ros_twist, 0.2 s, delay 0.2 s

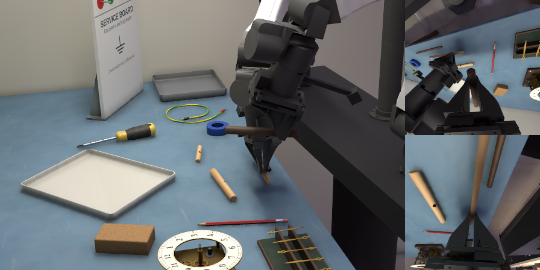R 328 130 37, -3 33 -94, -99 10 6, 9. L 331 256 169, 28 -32 -90, 28 93 -25, 15. Camera 780 1366 672, -23 -89 -39, -96 27 -4

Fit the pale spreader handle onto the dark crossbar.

right_twist: {linear: {x: -0.036, y: -0.130, z: 0.081}, angular: {x: 0.03, y: 0.54, z: -0.38}}
right_gripper: {position: 0.004}
left_twist: {linear: {x: -0.027, y: -0.086, z: -0.019}, angular: {x: 0.09, y: 0.21, z: -0.30}}
left_gripper: {position: 0.010}
